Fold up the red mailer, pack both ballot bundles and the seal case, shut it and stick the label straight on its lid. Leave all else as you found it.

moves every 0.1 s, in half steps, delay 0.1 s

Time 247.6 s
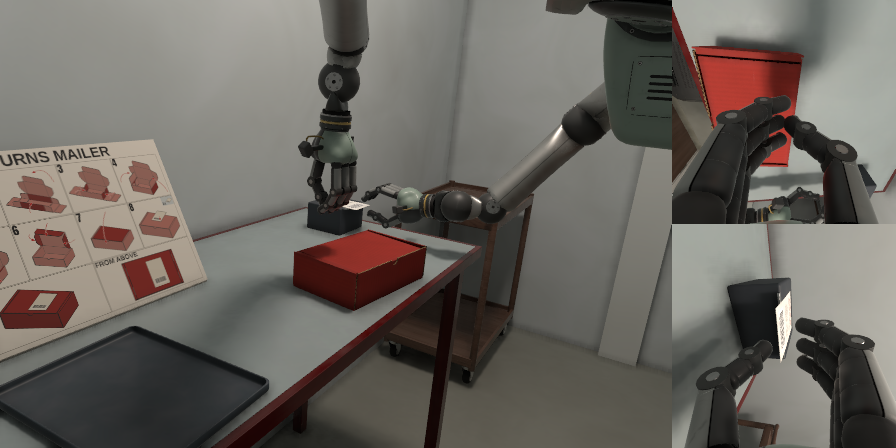C516 R527580579417517553486401509025t500478645i523521647m500521647r477521647e644516546 L500560495497600503424496565000t500509645i523497646m500494647r477497646e498461424

R479504511
R487500509
R493500504
hold
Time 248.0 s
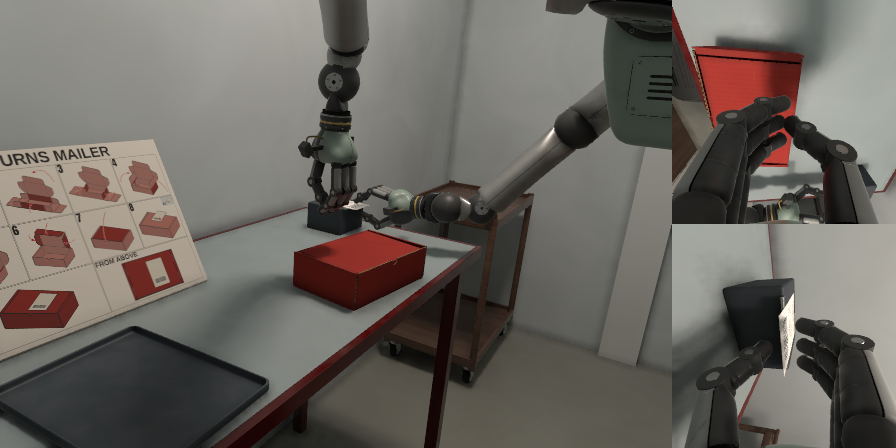C516 R523581582417517553486401509025t500478645i523521647m500521647r477521647e639518544 L500560495497600503424496565000t500509645i523497646m500494647r477497646e498461424

hold
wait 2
R500500500t500502500i500497500m500497500r500497500
Rt500505500i500494500m500494500r500494500
Rr500494500
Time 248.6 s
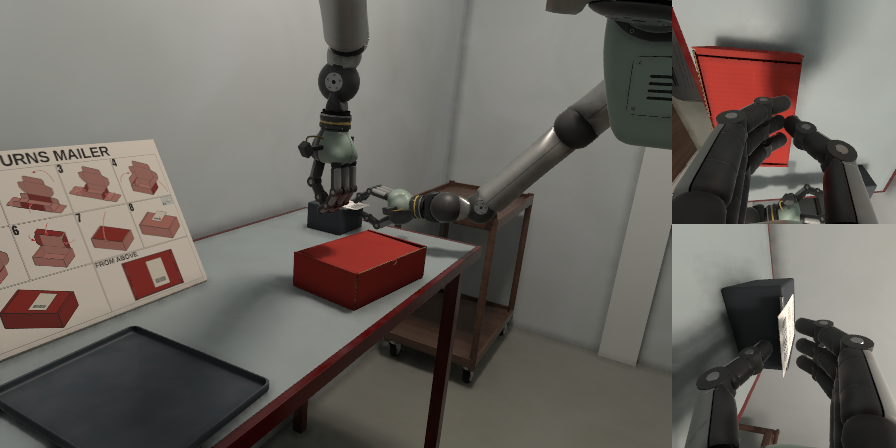C516 R523581582417517553486401509023t500479645i523519647m500519647r477519647e639518544 L500560495497600503424496565000t500509645i523497646m500494647r477497646e498461424

Rt500505500i500494499m500494499r500494499
Rt500505500i500494499m500494499r500494499
Rt500505500i500495500m500494500r500494500
Rt500505500i500495500r500495500
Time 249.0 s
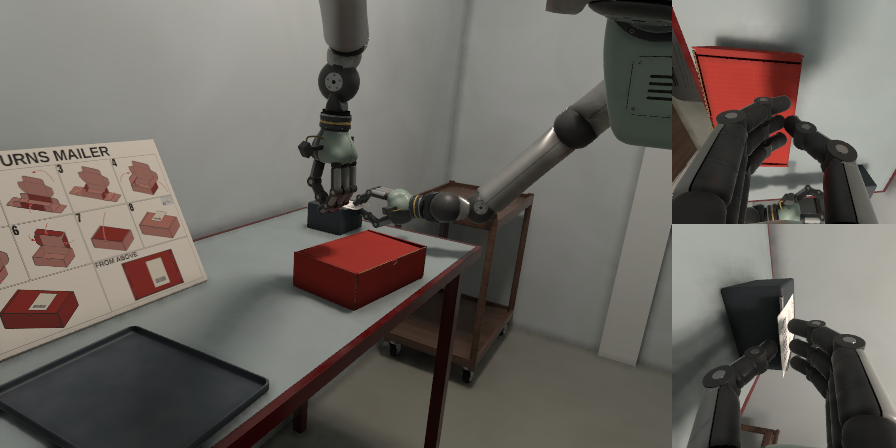C516 R523581582417517553486401509010t500485645i523512646m500512646r477512647e639518544 L500560495497600503424496565000t500509645i523497646m500494647r477497646e498461424

Rt500505500i500496500m500495500r500495500
Rt500505500i500495500m500495500r500494500
Rt500505500i500495500m500495500r500496500
R502498496t500503500i500499500m500499500r500499500
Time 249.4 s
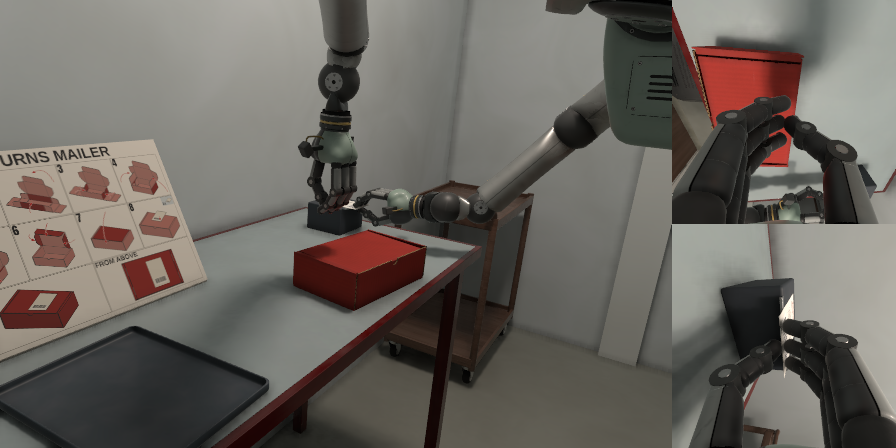C516 R523581582417517553486401509000t500490645i523507647m500507647r477506647e639518544 L500560495497600503424496565000t500509645i523497646m500494647r477497646e498461424

R504484495t500505498i500499499m500498499r500498499
R509466492t500509495i500496497m500496497r500495497
R517442482t500512494i500494497m500494497r500493497
R525428469499502498500t500511494m500494497r500494497e543454534
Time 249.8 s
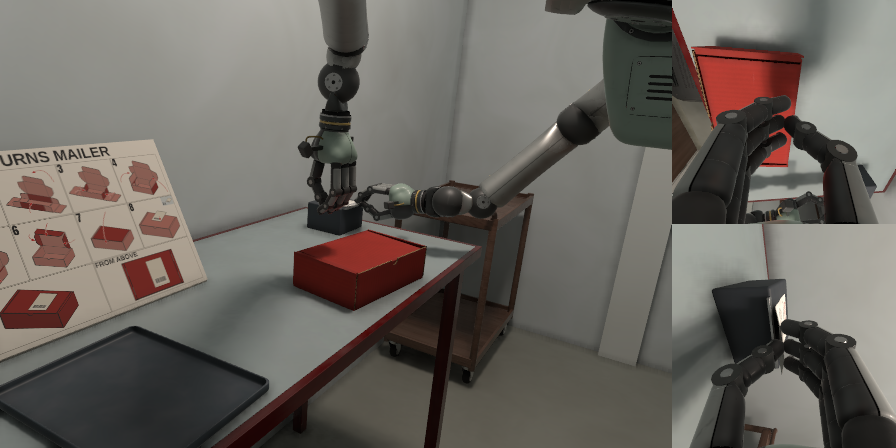C516 R524576581417517553486401509000t500491645i523505645m500506646r477504646e641516546 L500560495497600503424496565000t500509645i523497646m500494647r477497646e498461424

R535438444498502497500i500496499m500492497r500496498e541462526
R536460424498502497500t500509496e534482511
R539480413497502495500m500490496e525498503
R539486410497504495500r500499500e517508496
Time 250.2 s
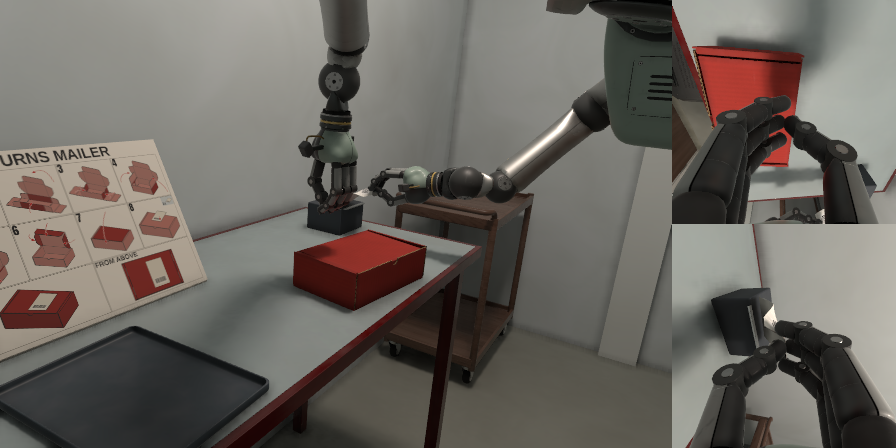C516 R531564568418520554483402511000t500494644i523500644m500507647r477499644e651509551 L500560495497600503424496565000t500509645i523497646m500494647r477497646e498461424

R540486407497504495500e509514492
R539488406497504495500m500489496e501522487 Lm500503499
R537488407497504495500e495532482
R539488406497504495500
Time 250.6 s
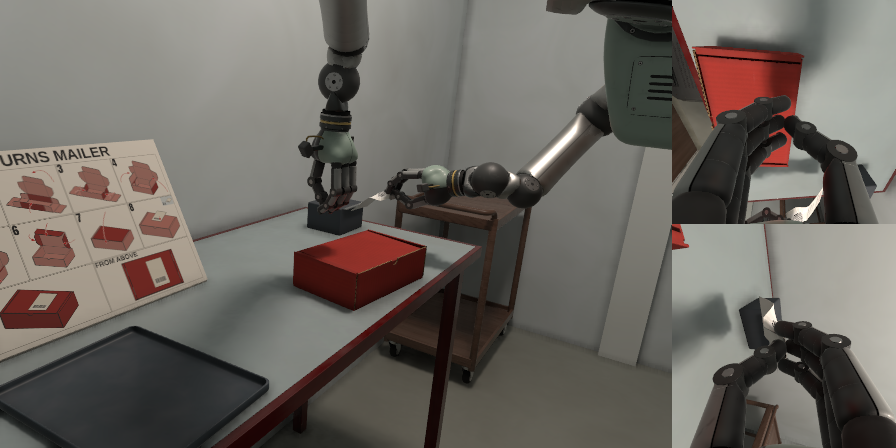C516 R540561549421526556479403515000t500494644i523500644m500507647r477499644e653511550 L500560495497600503424496565000t500509645i523497646m500494647r477497646e498461424

R540488407497504495500e503560460
R538488408498504497500e514580441
R536488412498504497500e525590424
R531490420498502497500e539594406
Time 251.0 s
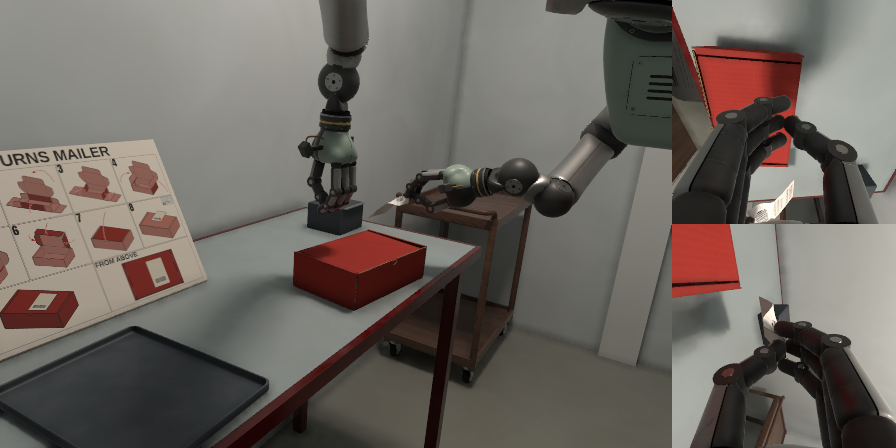C516 R549558529423531556475405519000t500494644i523500644m500507647r477499644e654524541 L500560495497600503424496565000t500509645i523497646m500494647r477497646e498461424

R519494419498504497500e542600377
R503496412497504495500e523600349
R476500415498504494500e495584341
R445510426498504494500m500488495r500499500e466566345
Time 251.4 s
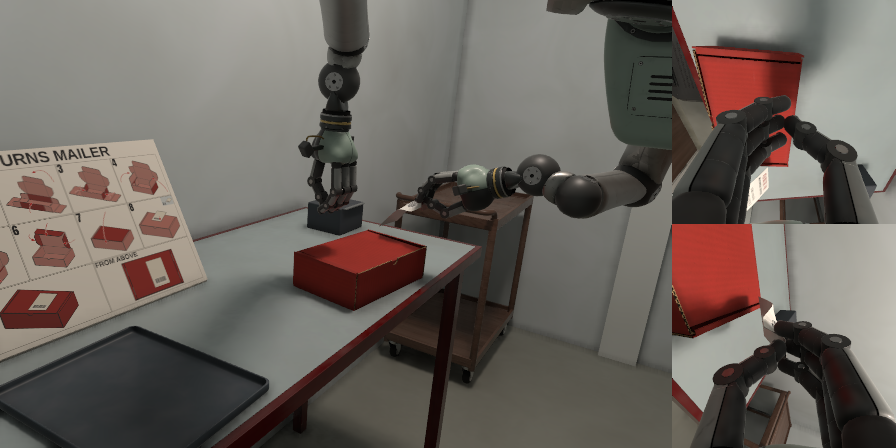C516 R551557512426536557472407523000t500494644i523500644m500507647r477499644e661544516 L500560495497600503424496565000t500509645i523497646m500494647r477497646e498461424

R424516435497504495500e449546352
R420516440497504495500e443528358
R430514448497504495500e449514374
R447510458e459502405
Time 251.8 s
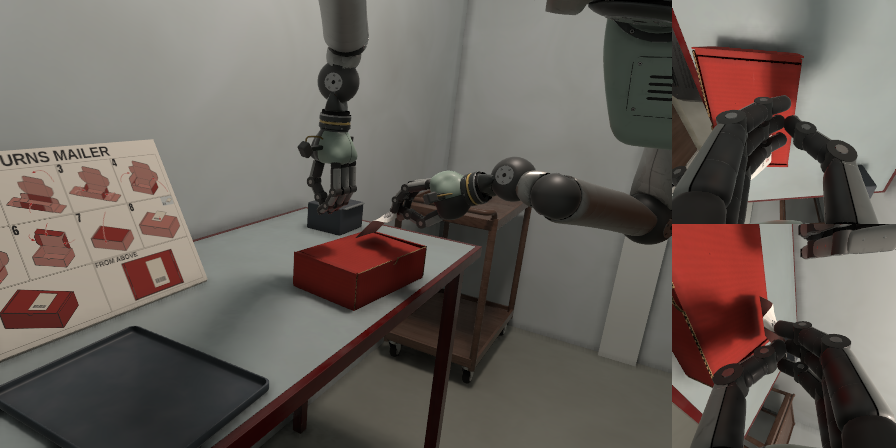C516 R535560499430541559469409526000t500494644i523500644m500507647r477498644e652555484 L500560495497600503424496565000t500509645i523497646m500494647r477497646e498461424

R466506474497500499500e476498444
R485504488
hold
hold
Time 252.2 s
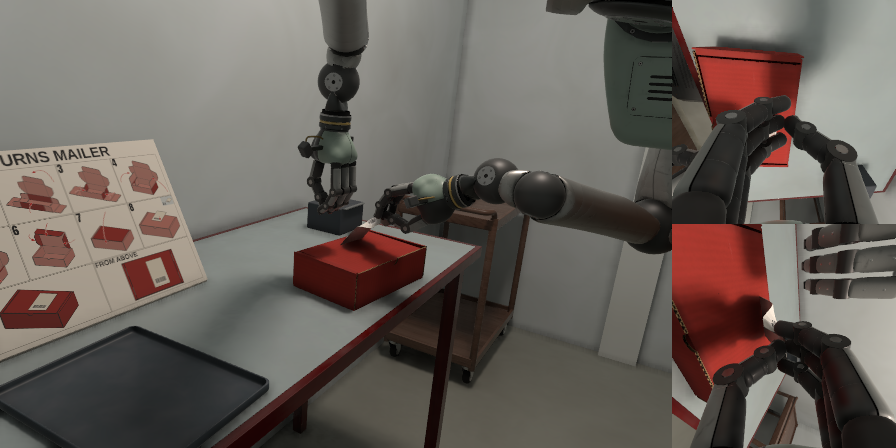C516 R529561494431542559468409528000t500494644i523500644m500507647r477498644e646555469 L500560495497600503424496565000t500509645i523497646m500494647r477497646e498461424

hold
hold
Rt500507497m500487494
R503500501
hold
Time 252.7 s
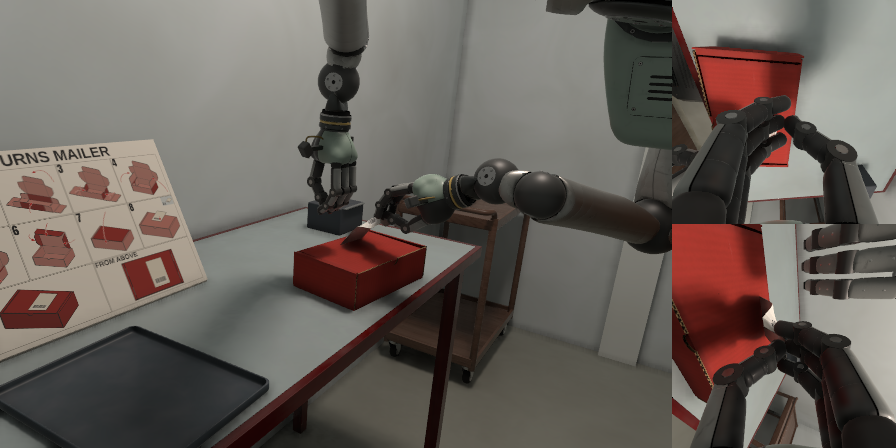C516 R529561494431542559468409527000t500494644i523500644m500507647r477498644e646555470 L500560495497600503424496565000t500509645i523497646m500494647r477497646e498461424

R503502501
hold
hold
R498512501498500497500e498500489
R498524504495500492500e497498478
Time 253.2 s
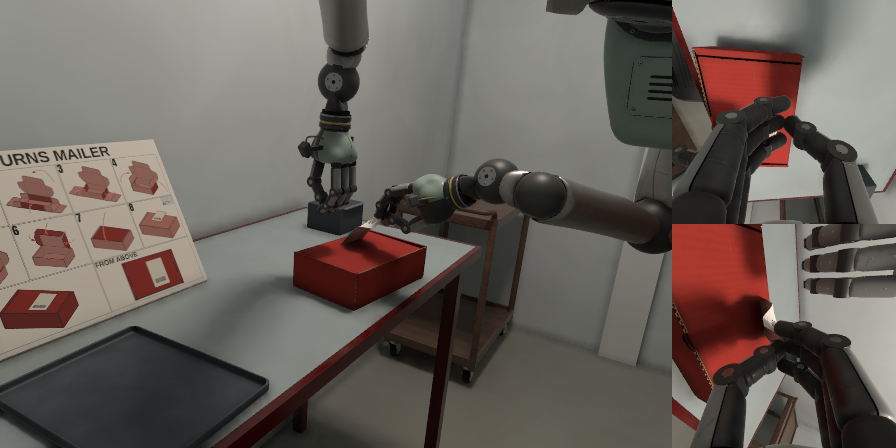C516 R529561495431542559468409528000t500494644i523500644m500507647r477498644e646555470 L500560495497600503424496565000t500509645i523497646m500494647r477497646e498461424

R500534500490500488500e495496467
R503540498487500484500e490496470
R505534497487500484500
R507526496489500486500
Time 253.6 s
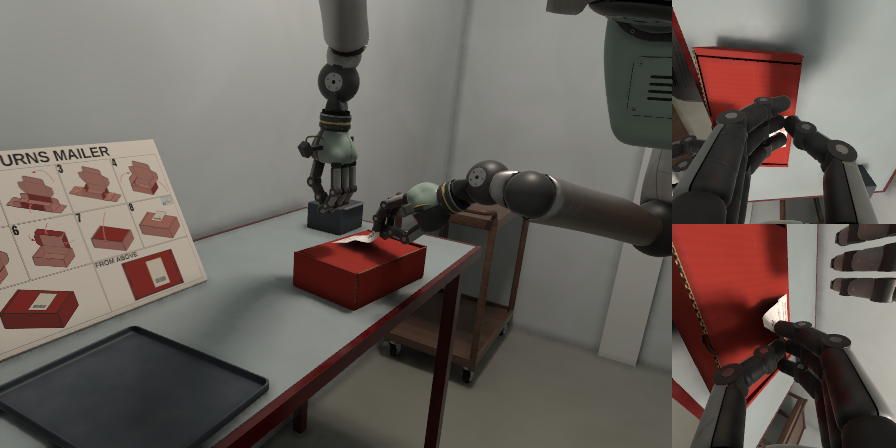C516 R529569495436554555459416534000t500494644i523500644m500507647r477498644e645555464 L500560494497600503424496565000t500509645i523497646m500494647r477497646e498461424

R505514497493500493500
R503506498
Ri500499500m500486494
hold
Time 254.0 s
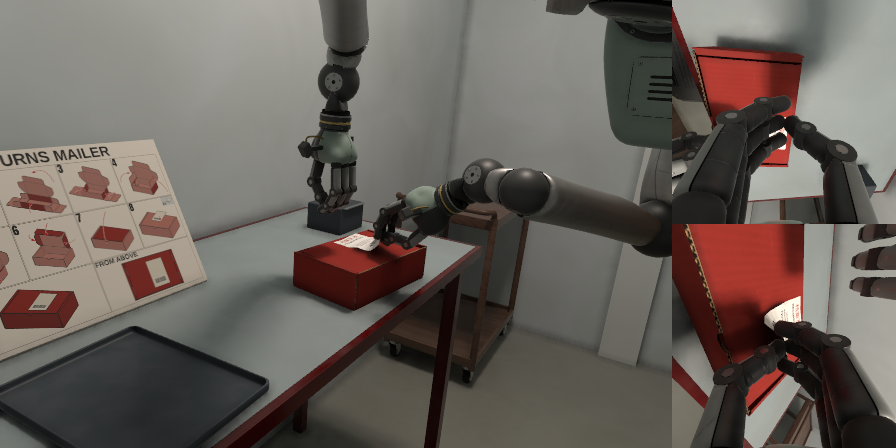C516 R529571494438559552455419538000t500494644i523500644m500507647r477498644e644554462 L500560494497600503424496565000t500509645i523497646m500494647r477497646e498461424

L504502502
R505504497499500498500 L516508513
R508508495498500497500 L532516527
R510510493498500497500 L545524540
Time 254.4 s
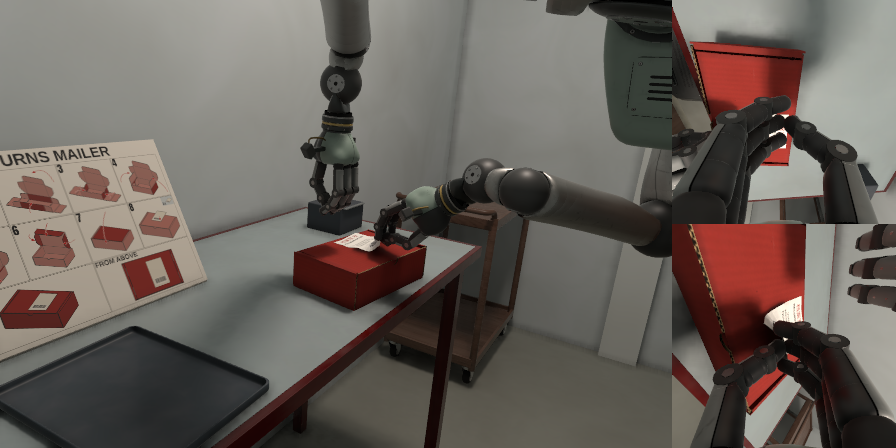C516 R530571494439559552454420538000t500494644i523499644m500507647r477498644e644554462 L502561497497600503424496565000t500509645i523497646m500494647r477497646e499462426

R510510493496502498500 L552532547
L552540547
R502504499499500498500 L547548539
L532552520500500500500
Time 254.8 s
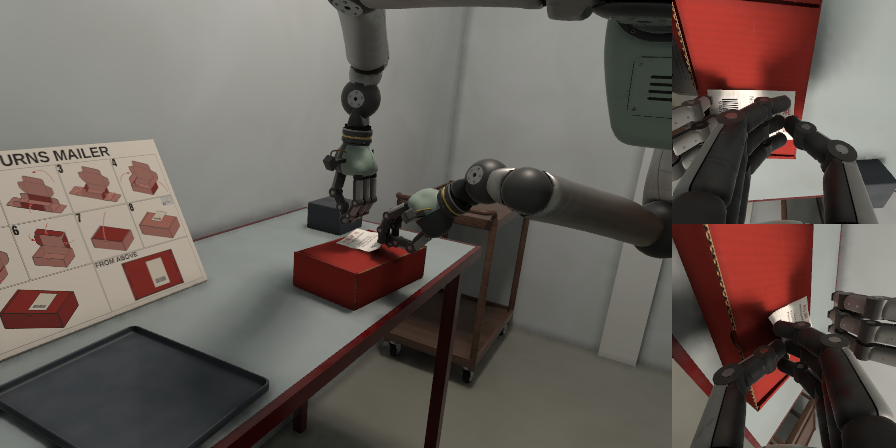C516 R531573493440561551454421540000t500493644i523499644m500507647r477498644e644554461 L512569506497600503424496565000t500509645i523497646m500494647r477498646e505467436

L516546502
L507530496
hold
Rt500507497m500485493
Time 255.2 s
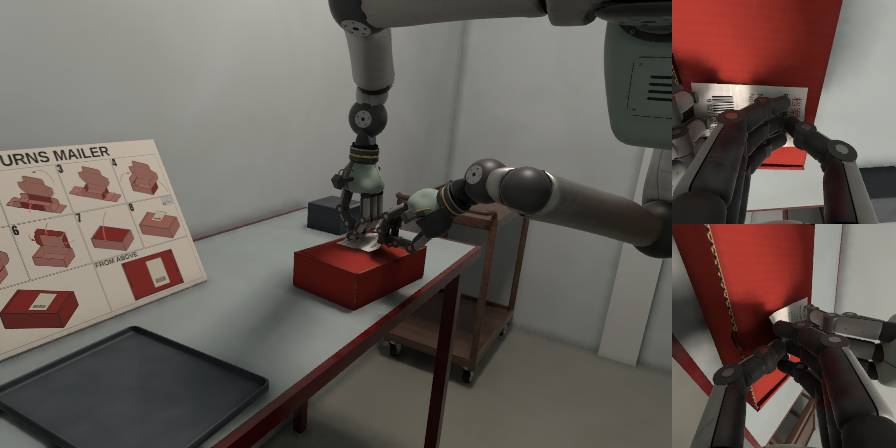C516 R531573493440562551453421540000t500493644i523499644m500507647r477498644e644554461 L515577507497600503424496565000t500509645i523497646m500494647r477497646e508473440

hold
hold
R503502498
R507500496 L502502499
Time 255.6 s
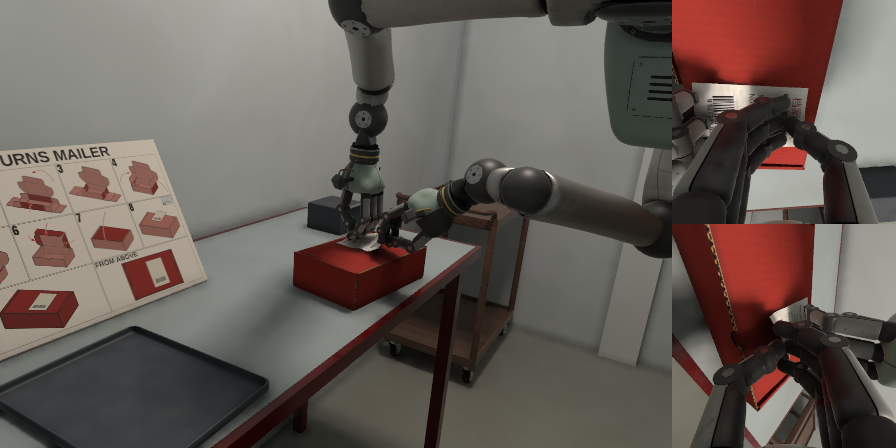C516 R531573493440562551453421540000t500493644i523499644m500507647r477498644e644554461 L516577507497600503424496565000t500509645i523497646m500494647r477498646e508473440

L501506497
L501512497
L501514497
L503512498
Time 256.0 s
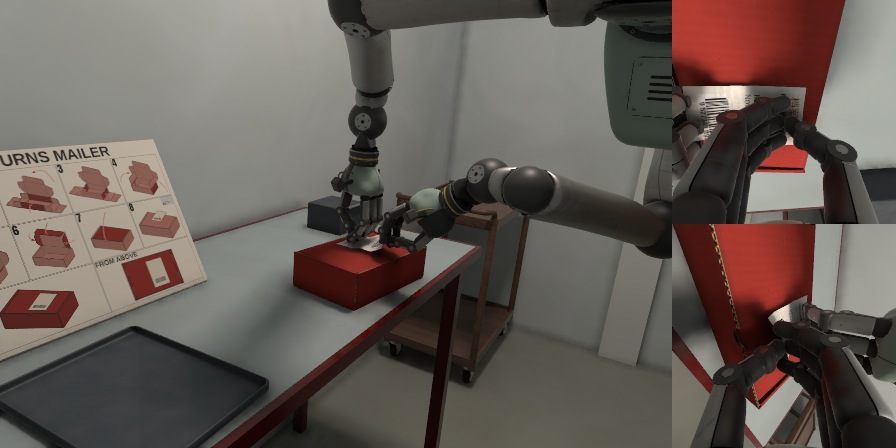C516 R532572492440562551453421540000t500493645i523499644m500506647r477498644e644554460 L515578507497600503424496565000t500509645i523497646m500494647r477498646e508474440

hold
R502502499
Lm500503499
hold
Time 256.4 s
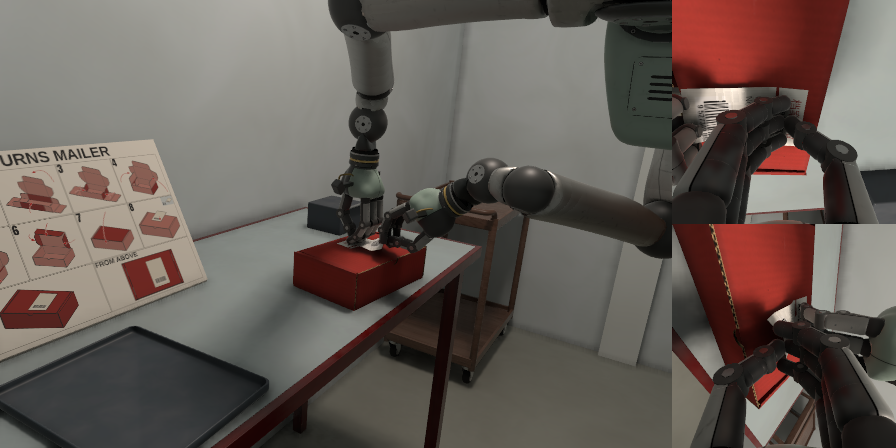C516 R532572492440562551453421540000t500493645i523499644m500506647r477498644e644554460 L516579507497600503424496565000t500509645i523497646m500494647r477498646e508474440

Rt500506498m500489495
Rt500502499m500496498 L499504498
Rt500499500m500501500 L499506498
Ri500501500r500501500 Lt500498499
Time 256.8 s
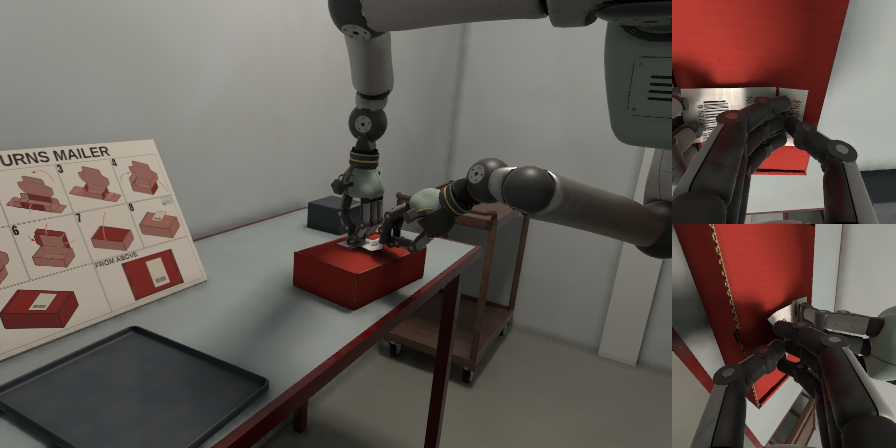C516 R532572492440562551453421540000t500493645i523499644m500507647r477498644e644554460 L516579507497600503424496565000t500509645i523497646m500494647r477498646e508474440

R505502497t500498500i500502500r500502500
R521496489500498500500m500501500e524498482 Lt500493497i500502499m500505498r500502499
R543492482500494500500t500496500i500504500m500503499r500504500e548498471 Lt500488495i500505498m500508497r500505498
R559484502500482500500t500492499i500509501m500506499r500511501e575504509 Lt500488495
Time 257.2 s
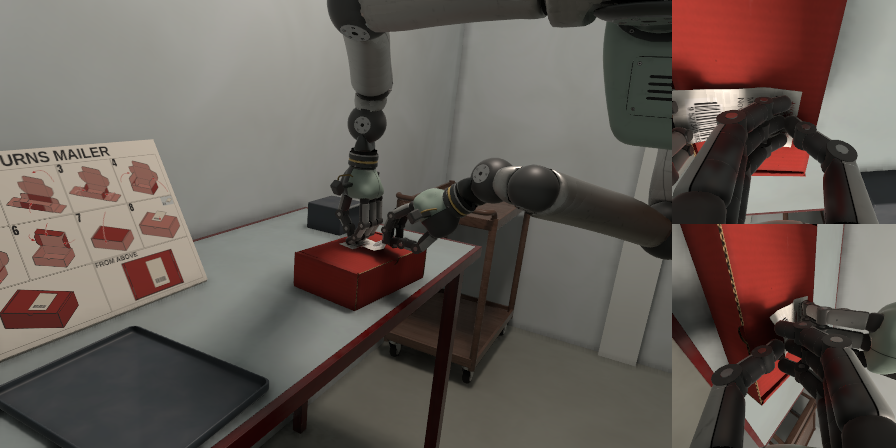C516 R534572491440562550453421540000t500491645i523501644m500509647r477499644e646554459 L515579507498600503424496565000t500508644i523498645m500495647r477498645e508475440

R565480530500472500500t500488499i500514502m500509500r500515502 Lt500489495
R563476552499466503500t500491500i500513502r500514502
R559478557498466501500t500495501i500509502r500510502 L502504499
R551482553500470500500i500505501e612468639 L506504494
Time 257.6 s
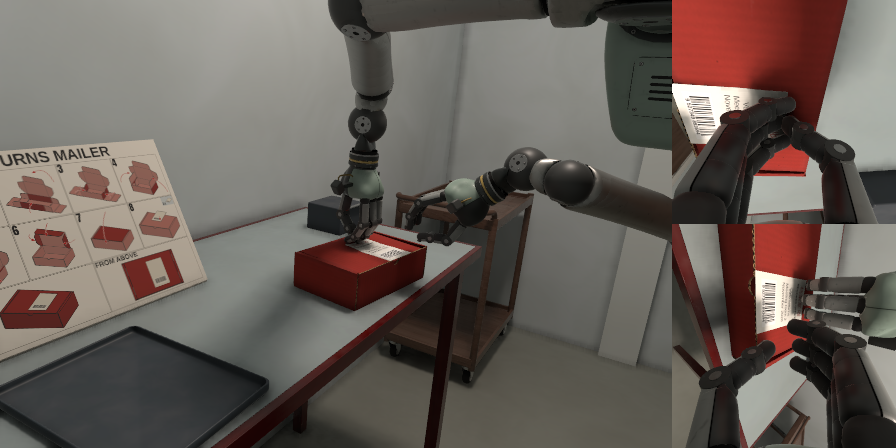C516 R547567498430561537446421529019t500481644i523514646m500517647r477514646e665555469 L515579507497600503424496565000t500506644i523502644m500493647r477502644e508475440

R540484543500476500500e595450646 L512504490
R536486541500480500500e581430657 L516504485t500494496i500499500m500507497r500499500
R536486544498480501500i500501500e566410660 L520504482t500500499i500496502m500504499r500496502
R539486549498478501500e556398648 L525504479t500501500m500503499
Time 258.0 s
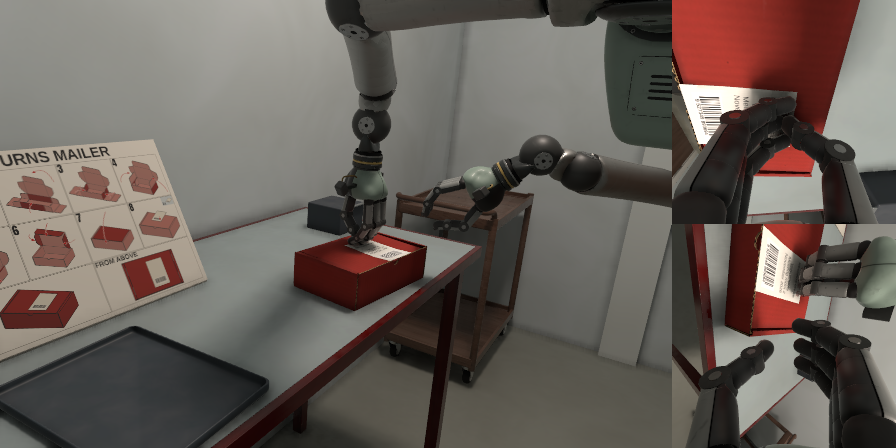C516 R556563507425561525442421518021t500480645i523517646m500518647r477517646e686545500 L518579505497600503424496565000t500506644i523502644m500494647r477502644e507474439

R543488551497476499500e548398617 L529504474
R539488546497476499500e540408584 L534504468t500499499
R535488539497478499500e532420560 L539504465t500499499i500499500m500501500r500499500
R525492527499486498500e521442539 L539504465
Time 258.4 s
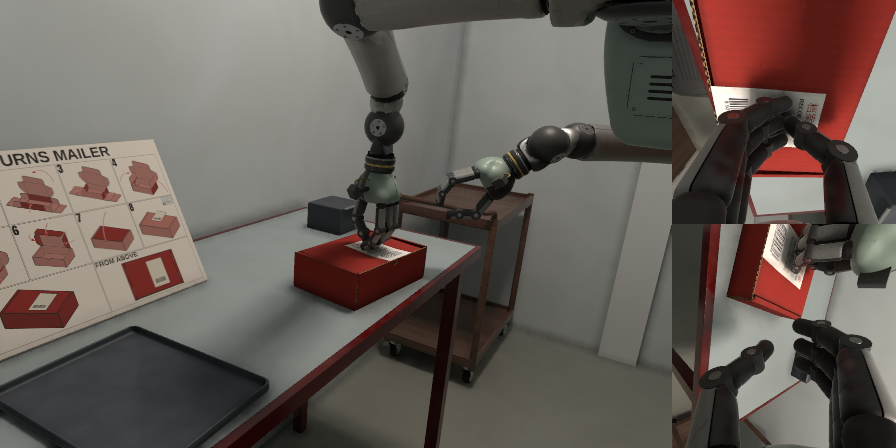C516 R564560517422561512439421508021t500480645i523518646m500518647r477517646e697524524 L524580500497600503424496565000t500509644i523499646m500495647r477499646e505475436

R510498512499494498500 L535504470
L525504479
hold
hold
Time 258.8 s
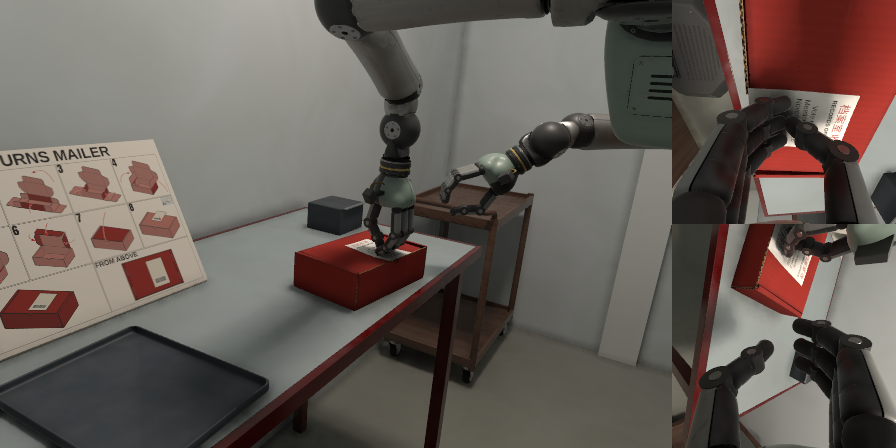C516 R566559520422562508438421506021t500480645i523518646m500518647r477517646e699516530 L530580495497600503424496565000t500510644i523498646m500495646r477498646e504475434

hold
R501500497
L501502497
L496502501
L491502504
L488502508
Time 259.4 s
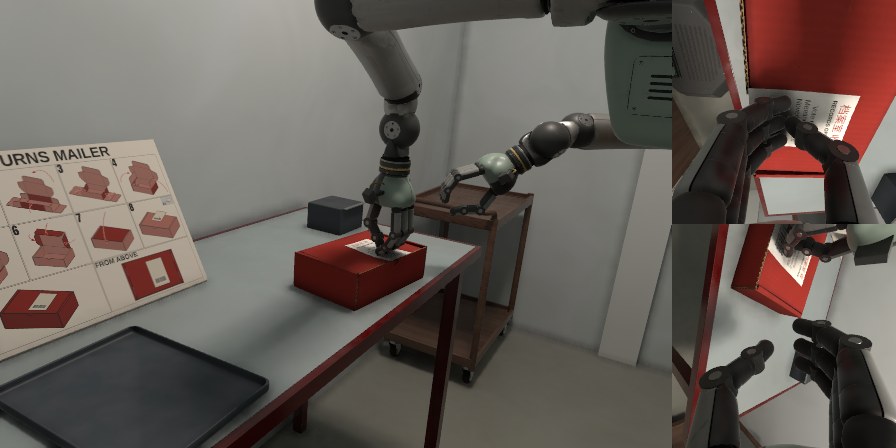C516 R566559520422562508438421506021t500480645i523518646m500518647r477517646e699516530 L529580495497600503424496565000t500510644i523498646m500494647r477498646e504475434

L487502509
L487502509
L490502507
Lm500502499
